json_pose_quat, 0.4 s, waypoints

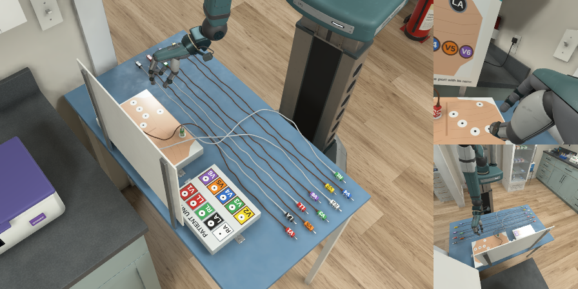R 559 -239 153, 51 4 -86, 59 -74 31, 11, tips 15 28 125, 15 65 125, 6 43 74. Base. Camera 1148 493 1199, -42 -36 -83, -66 76 1
{"arm": {"position": [0.559, -0.239, 0.153], "rotation": [0.076, 0.899, 0.351, 0.252], "gripper": 0.011, "thumb": [0.015, 0.028, 0.125], "index": [0.015, 0.065, 0.125], "middle": [0.006, 0.043, 0.074]}, "base": [0.000, 0.000, 0.000]}

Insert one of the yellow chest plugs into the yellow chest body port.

{"arm": {"position": [0.459, -0.308, 0.140], "rotation": [0.194, 0.864, 0.463, 0.039], "middle": [0.006, 0.044, 0.074]}}
